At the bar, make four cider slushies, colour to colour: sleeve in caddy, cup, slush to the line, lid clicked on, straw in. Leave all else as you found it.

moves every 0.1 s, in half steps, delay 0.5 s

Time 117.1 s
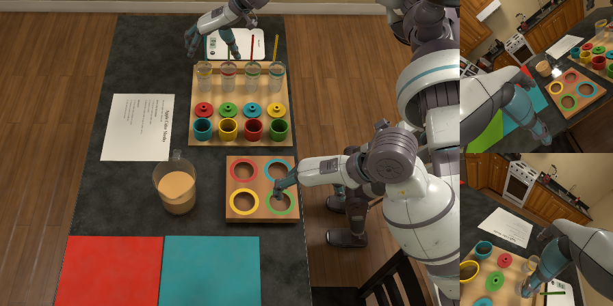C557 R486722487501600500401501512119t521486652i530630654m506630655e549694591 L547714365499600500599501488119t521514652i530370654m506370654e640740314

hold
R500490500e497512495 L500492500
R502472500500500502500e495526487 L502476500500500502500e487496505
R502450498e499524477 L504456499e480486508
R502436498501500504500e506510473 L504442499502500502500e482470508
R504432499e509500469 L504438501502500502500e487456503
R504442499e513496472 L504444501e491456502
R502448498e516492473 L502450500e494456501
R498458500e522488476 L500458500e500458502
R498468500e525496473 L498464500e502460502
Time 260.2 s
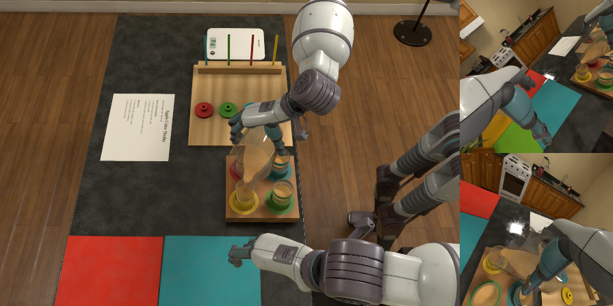C557 R517726407500600497406501534104t522490653i530615655m506613655e576662510 L522702314500600500591500458119t521514652i530370654m506370654e656662289

hold
hold
hold
hold
Rt500530504
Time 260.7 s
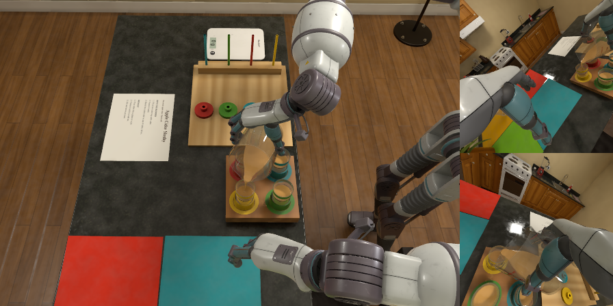C557 R517726407500600497406501534104t522490653i530615655m506613655e576662510 L522702314500600500591500458119t521514652i530370654m506370654e656662289

hold
R502498502498500502500
R503500505495500503500
R504498509491500504500
R503492513485500505500
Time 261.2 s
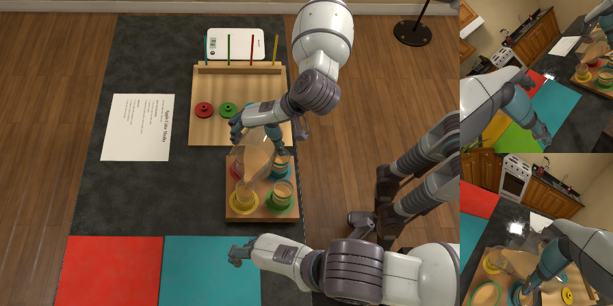C557 R517726407500600497406501534104t522490653i530615655m506613655e576662510 L522702314500600500591500458119t521514652i530370654m506370654e656662289

R505488515480500506500
R507488516478500507500
R507488516475500509500
R507488514473500508500
R505490513473500508500
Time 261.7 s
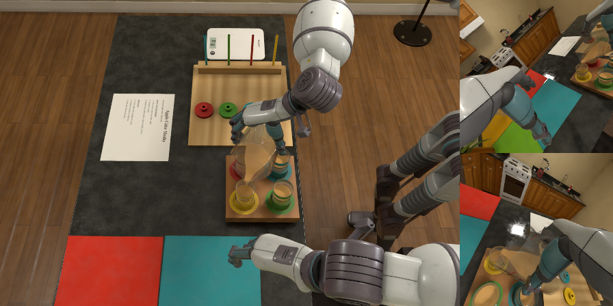C557 R518727407498600494406500534103t521490653i530615655m506613655e576662513 L522702314500600500591500458119t521514652i530370654m506370654e656662289

R506492512475500509500e506520553
R504496509480500508500e506518545
R503496507482500506500e506518536
R501496504487500505500
R502498502491500502500
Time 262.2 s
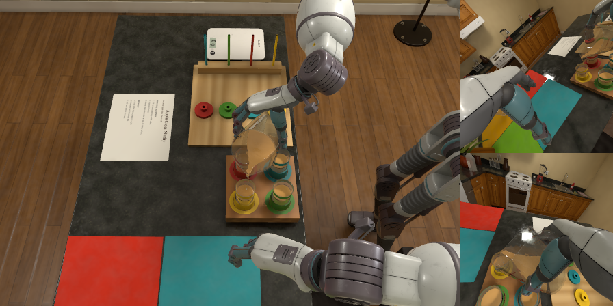C557 R519724410491596475406500534103t521490653i530615655m506613655e576667527 L522702314500600500591500458119t521514652i530370654m506370654e656662289

R502500502496500501500
hold
hold
Rt502530505m500491499
hold
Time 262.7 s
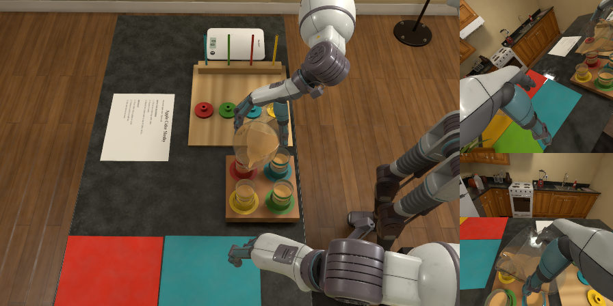C557 R519722412484589458406500534103t521490653i530615655m506613655e578672538 L522702315500600500591500458119t521514652i530370654m506370654e656662289

hold
hold
hold
R500490500498500500500
R502484500496500501500
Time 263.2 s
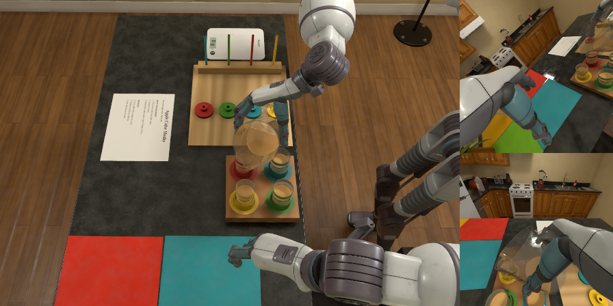C557 R519722412484589457406500534104t521489653i530615655m506613655e578673539 L522702314500600500591500458119t521514652i530370654m506370654e656662289

R502480502493500503500
R501484504491500504500
R499488504487500505500
R495494503485500505500e506516526
R489498502482498506500
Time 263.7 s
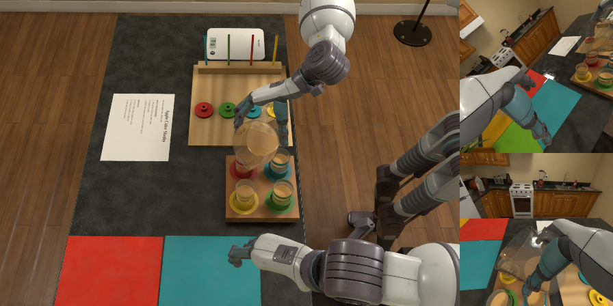C557 R519722412484589456406500534104t521489653i530615655m506613655e578673539 L522702314500600500591500458119t521514652i530370654m506370654e655662289

R482500500480496508500
R471504500478494507500
R462504497476494507500
R455506492473494508500e506548518
R451512489473492508500e507554514
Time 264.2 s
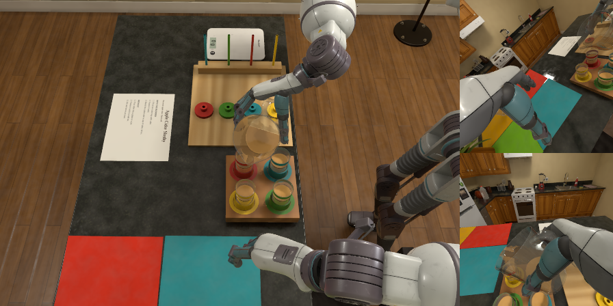C557 R519719412481584448406500534104t521489653i530615655m506613655e579675544 L522702314500600500591500458119t521514652i530370654m506370654e656662289

R445520488473492508500e506564510
R440528486472492508500e506570501
R436528483472490508500e506570493
R432522482472490508500e504564484
R431526480472490506500e502562474
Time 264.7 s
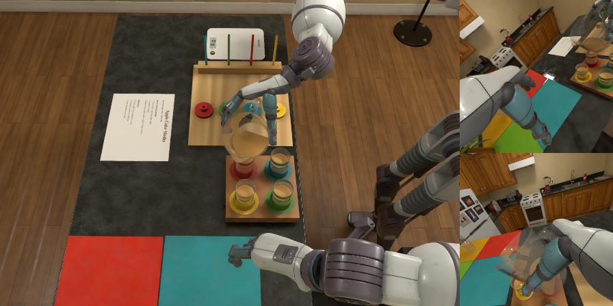C557 R510719410479569431404500529104t521489653i530615655m506613655e581686549 L522702315500600500591500458119t521514652i530370654m506370654e656662289

R429536478474490504500e502564466
R430538476476490505500e500558457
R430540476476490505500e497546448
R434556477479492503500e495542441
R435566477481492504500t503531505
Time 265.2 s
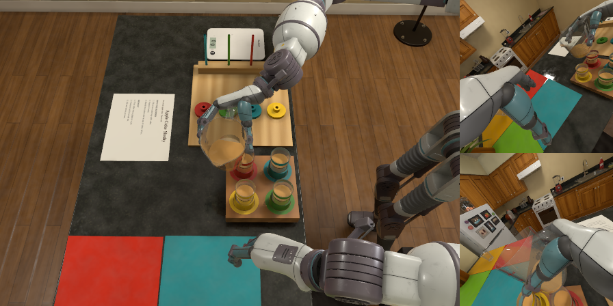C557 R494725405482550415402499520104t521489653i530615655m506613655e582701549 L522702314500600500591500458119t521514652i530370654m506370654e656662289

R439580478485492503500
R443584481487492501500
R449572482494494501500
R454558485496496499500
R461536489498496500500
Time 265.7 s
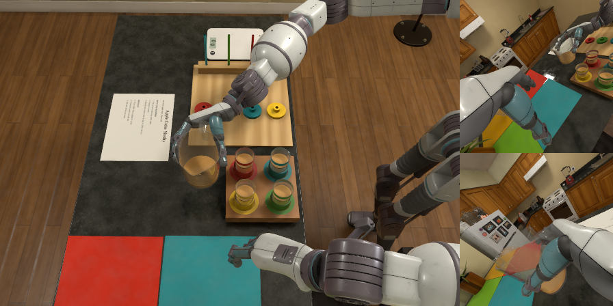C557 R477736399489532406401499511104t521489653i530615655m506613655e581712538 L522702314500600500591500458119t521514652i530370654m506370654e656662289

R469526493500496500500
R479514495e500500455
R486512499e502510472
R494514501e504514484
R498512502e502508490
